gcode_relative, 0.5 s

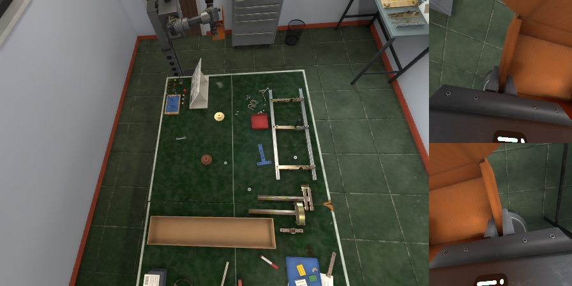R 476 -73 162, 21 -1 -98, -4 -100 0, 9. L 484 137 162, 20 0 -98, -4 -100 -1, 9. Base. Camera 377 -1905 1584, -5 38 -93, 99 -12 -10

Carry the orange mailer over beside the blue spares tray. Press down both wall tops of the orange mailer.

T1 G91 G1 X0.0 Y0.0 Z0.0 A0.0 B0.0 C0.0 S5.4
T2 G91 G1 X0.0 Y0.0 Z0.0 A0.0 B0.0 C0.0 S0.0
M100 (base) 71.8 -0.2 -0.3
